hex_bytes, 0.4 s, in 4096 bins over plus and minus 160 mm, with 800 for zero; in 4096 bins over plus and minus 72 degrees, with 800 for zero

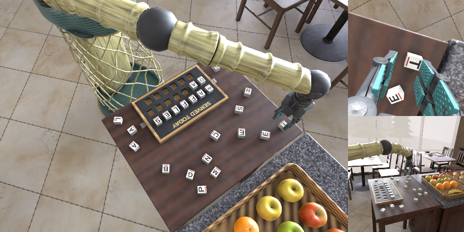R 385 836 413, 0 100 1, 57 1 -82, 41. Base. Camera 1768, -4 89 46, 100 4 0

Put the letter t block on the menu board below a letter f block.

83E87B86B800800800A32800800800
